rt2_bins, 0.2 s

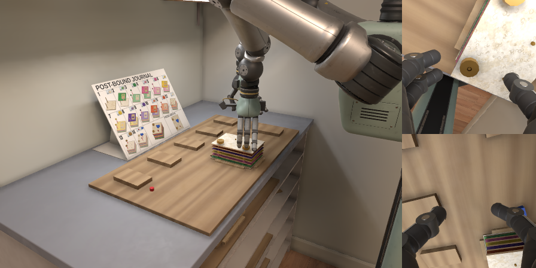R 537 -216 992, 0 0 -100, -99 13 0, 52, tips 0 -36 145, 23 103 129, 0 34 147, -23 103 129. L 403 41 977, -1 -1 -100, 39 -92 0, 72, tips 0 51 146, 23 -40 147, 0 -39 147, -23 -100 131. Base. Camera 49 948 1373, 47 -80 -37, -86 -51 1

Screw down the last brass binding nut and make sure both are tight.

0 128 128 128 128 128 128 150 128 128 128 128 128 128 128 128 128 128 128 128 128 128 128 129 128 206 148 128 124 128 128 134 128 128 134 128 128 128 128 128 128 128
